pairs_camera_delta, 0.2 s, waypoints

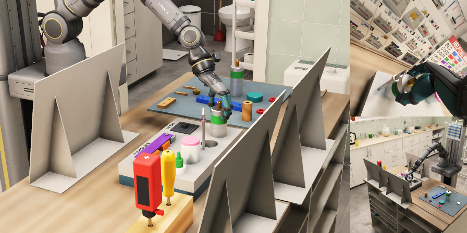R 121 -11 1461, 2 92 40, 54 32 -78, 45, tips 13 10 105, 20 68 106, 5 68 106. Base. Camera 689, -1 -92 -39

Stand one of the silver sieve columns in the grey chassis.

position x=+0 y=+0 z=+0 rotation rx=-0.2 ry=+0.1 rz=+0.8 grip=+7 thumb thumb_x=+0 thumb_y=-3 thumb_z=+0 index index_x=+0 index_y=+4 index_z=+0 middle middle_x=+0 middle_y=+4 middle_z=+0
